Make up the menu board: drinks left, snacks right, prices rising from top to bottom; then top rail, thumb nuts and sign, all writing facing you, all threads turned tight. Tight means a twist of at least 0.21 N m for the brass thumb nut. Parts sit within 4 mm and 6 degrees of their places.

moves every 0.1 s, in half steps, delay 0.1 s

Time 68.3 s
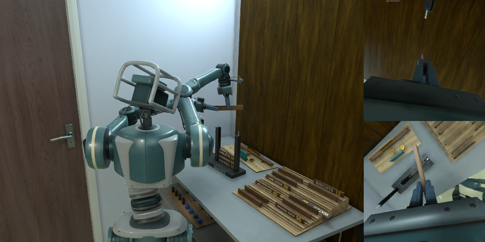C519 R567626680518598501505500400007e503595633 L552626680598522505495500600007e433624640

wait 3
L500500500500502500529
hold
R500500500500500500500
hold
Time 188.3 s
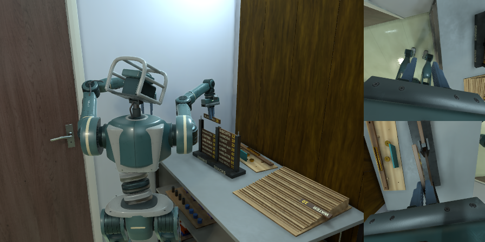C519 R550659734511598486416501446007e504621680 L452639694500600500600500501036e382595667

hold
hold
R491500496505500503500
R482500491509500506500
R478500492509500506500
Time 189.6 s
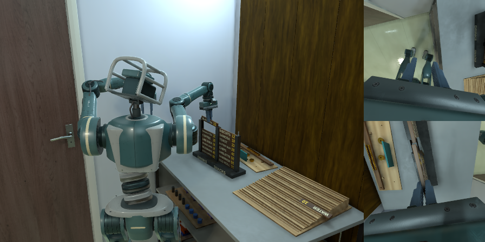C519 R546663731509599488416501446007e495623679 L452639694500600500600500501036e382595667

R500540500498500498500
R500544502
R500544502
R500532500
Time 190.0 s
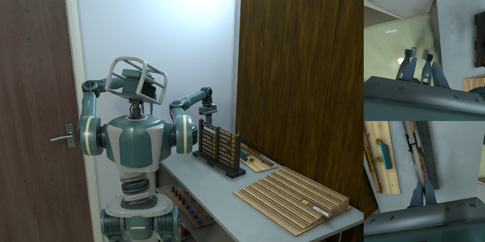C519 R546672732511598486416501446007e495627680 L452639694500600500600500501036e382595667

R498520500
R498510500
hold
hold
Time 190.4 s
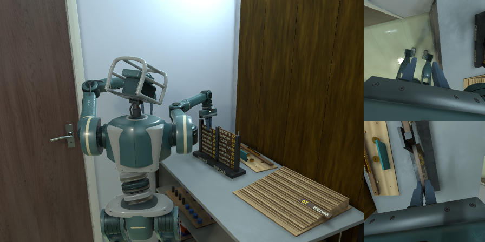C519 R546676732511598486416502446007e494630680 L452639694500600500600500501036e382595667

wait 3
R498498500
hold
hold
R500500500500500500514
hold
hold
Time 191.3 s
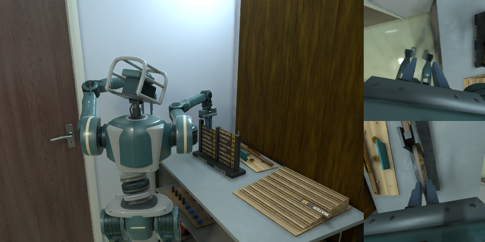C519 R546676732511598486416502446017e494630680 L452639694500600500600500501036e382595667

R500500500
R500496500
R500472500
R502444498
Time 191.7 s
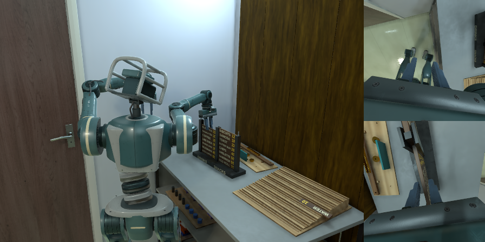C519 R546674732511598486416502446021e494629680 L452639694500600500600500501036e382595667

R503410493
R511396483500500500517
R536424448
R561462408e478476492
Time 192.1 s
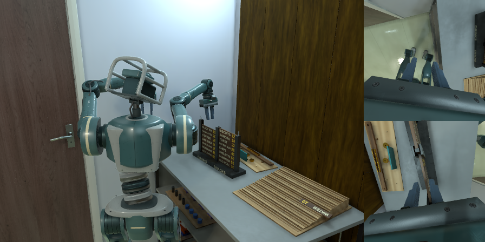C519 R548656729511598486416502446028e496621679 L452639694500600500600500501036e382595667

R569488390
R571498387498500500500
R575502387
R574502385
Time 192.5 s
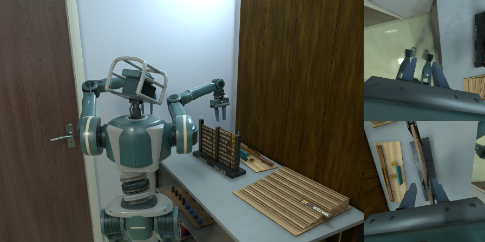C519 R565653701510598486416501446038e493617678 L452639694500600500600500501036e382595667

R574502385
R576500384e539484502
R575500387e549478500
R574502385500502500500
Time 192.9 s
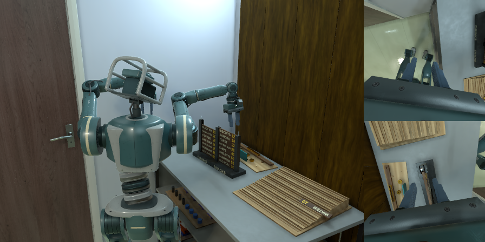C519 R579653679510598485416500446038e498615678 L452639694500600500600500501036e382595667

R574502385
R575504387
R575514387499500496500
R572524393502502491500
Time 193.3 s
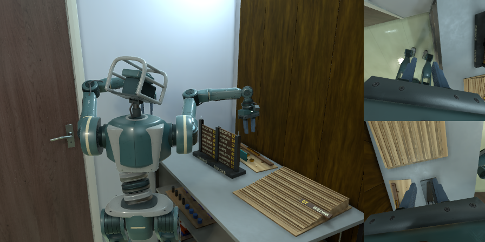C519 R595654653509599486415500447038e514611677 L452639694500600500600500501036e382595667

R569538398504502489500
R566550405506500489500
R565556411507500486500e576494472
R565558409509500484500
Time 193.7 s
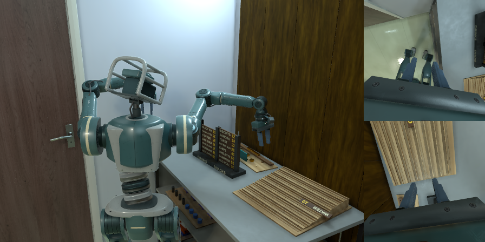C519 R610664631516598489415508447038e532610673 L452639694500600500600500501036e382595667

R565560409509500484500
R563560411507502486500
R563560411507502486500
R565558411509500484500
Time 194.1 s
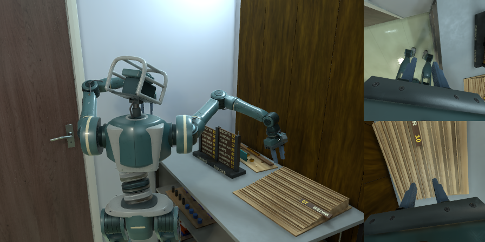C519 R625679608527596496417521449038e555610660 L452639694500600500600500501036e382595667

R565558411509500484500
R565558411509500484500
R567558411509500484500
R566556413509502486500
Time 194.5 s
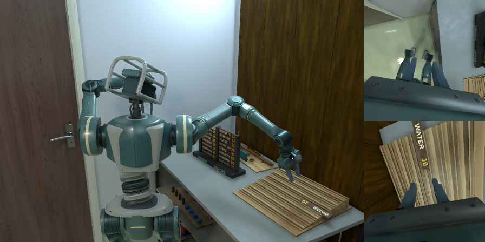C519 R637691590536593502419532450038e569613646 L452639694500600500600500501036e382595667

R567558411509502484500
R565558411509500484500
R564556413509500486500
R561550420507500486500
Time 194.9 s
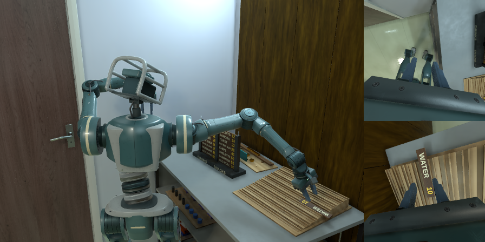C519 R651704570545589507423543453038e582624623 L452639694500600500600500501036e382595667

R548538437505502487500
R533524461504502491500
R519510482503500495500
hold
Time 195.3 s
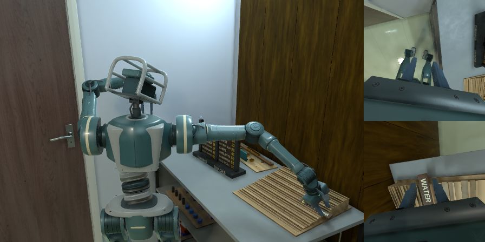C519 R659712558551585510426550455038e586635605 L452639694500600500600500501036e382595667

hold
R502500502
hold
hold
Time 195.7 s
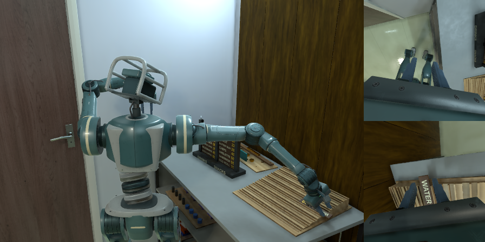C519 R660712557552585511426550455038e586636603 L452639694500600500600500502036e382595667

R509514504503502495500
R516528509504502491500
R518530510503502493500
R516526509
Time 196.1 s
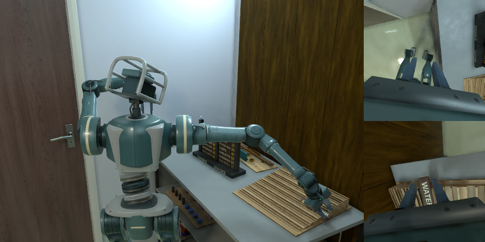C519 R663717559555582512428555458038e585638601 L452639694500600500600500501036e382595667

R514524507502500498500
R512522508
R507514505
R502504502
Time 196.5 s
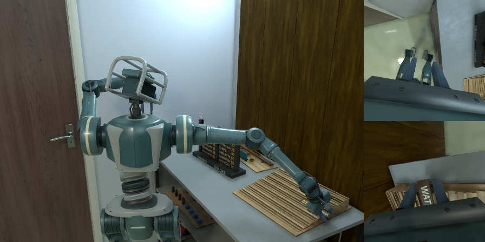C519 R665721560556582512428556458038e585640598 L452639694500600500600500501036e382595667

R500500500
R500500500500500500462
hold
hold
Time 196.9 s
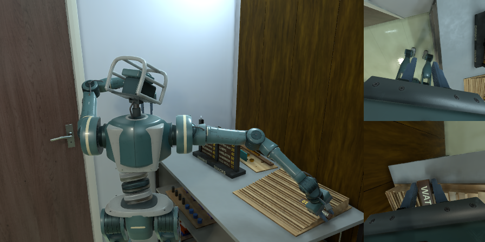C519 R665721560556582512428556458030e585640598 L452639694500600500600500501036e382595667

hold
R500496500
R495484497
R491468496498500502500
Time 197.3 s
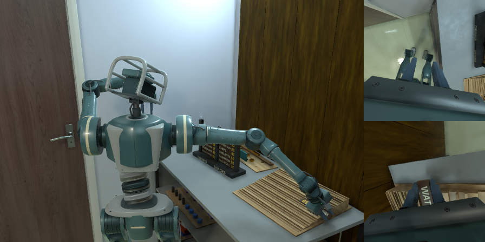C519 R665721560556582512428556458027e585640598 L452639694500600500600500501036e382595667

R488458492497500505500
R488456492495500507500
R486456493494500511500
R486460493493500514500
